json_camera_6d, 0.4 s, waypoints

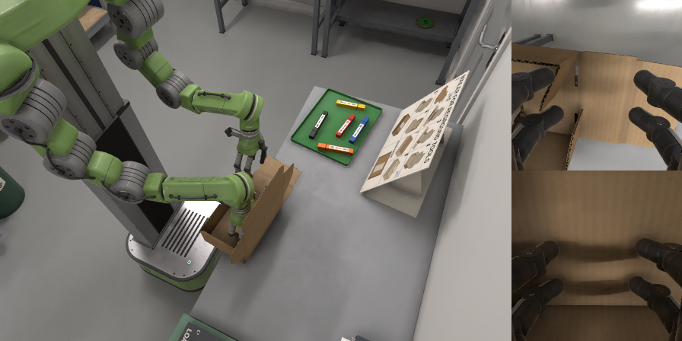R -27 186 1184, 10 55 83, 49 -75 44, 61, tips 18 -38 147, 18 39 147, -18 36 147, -18 -38 146. L -14 -15 1229, 3 67 74, 50 -66 57, 64, tips 18 38 146, 18 -42 147, -18 -37 146, -18 38 147. Base. Camera 1900, -9 -55 -83
{"right": {"position": [-0.027, 0.186, 1.184], "rotation": [-0.865, -0.366, 0.343, 0.492, -0.751, 0.440], "gripper": 0.061, "thumb": [0.018, -0.038, 0.147], "index": [0.018, 0.039, 0.147], "middle": [-0.018, 0.036, 0.147], "ring": [-0.018, -0.038, 0.146]}, "left": {"position": [-0.014, -0.015, 1.229], "rotation": [-0.866, -0.356, 0.352, 0.500, -0.655, 0.567], "gripper": 0.064, "thumb": [0.018, 0.038, 0.146], "index": [0.018, -0.042, 0.147], "middle": [-0.018, -0.037, 0.146], "ring": [-0.018, 0.038, 0.147]}, "base": [0.000, 0.000, 0.000]}

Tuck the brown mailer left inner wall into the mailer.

{"right": {"position": [-0.030, 0.193, 1.193], "rotation": [-0.866, -0.371, 0.335, 0.492, -0.748, 0.446], "gripper": 0.065, "thumb": [0.018, -0.038, 0.147], "index": [0.018, 0.044, 0.148], "middle": [-0.018, 0.037, 0.147], "ring": [-0.018, -0.043, 0.148]}, "left": {"position": [0.020, -0.073, 1.299], "rotation": [-0.890, -0.310, 0.335, 0.450, -0.476, 0.756], "gripper": 0.060, "thumb": [0.018, 0.038, 0.147], "index": [0.018, -0.038, 0.147], "middle": [-0.018, -0.038, 0.146], "ring": [-0.018, 0.038, 0.147]}, "base": [0.000, 0.000, 0.000]}
